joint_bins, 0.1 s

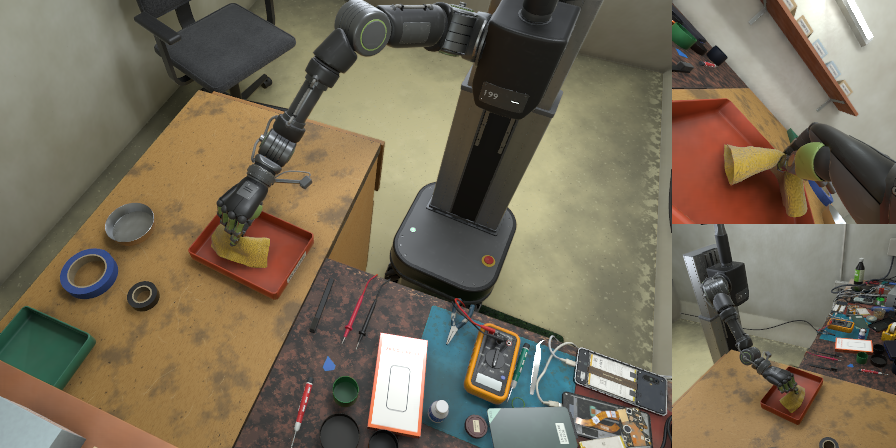R joints 119 34 -6 70 -56 25 24, 653 -400 53, 47 -10 -87, 88 0 48, 0, tips 17 55 109, 18 70 113, 6 51 62, -12 47 55, -26 46 51. Torso joints 693. Camera 1042 48 924, -49 -26 -83, -46 89 0

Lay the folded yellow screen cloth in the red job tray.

128 128 128 128 125 125 130 1 128 128 128 128 128 128 128 128 128 128 128 128 128 128 128 128
